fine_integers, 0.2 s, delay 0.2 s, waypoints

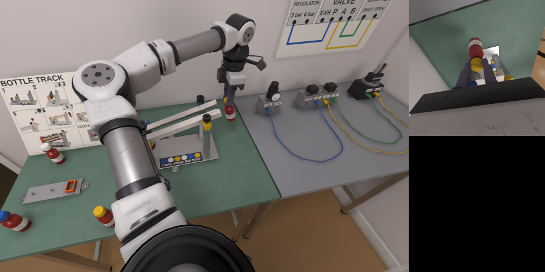R 744 -209 223, 1 4 -100, -100 0 -1, 26. Base. Camera 246 -16 625, 64 -14 -75, -21 -98 0
74356,-20862,22280,-21938,22026,278,2599,0,0,0

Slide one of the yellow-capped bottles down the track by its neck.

72321,-18989,24970,-22253,22253,-60,1690,18,44,2
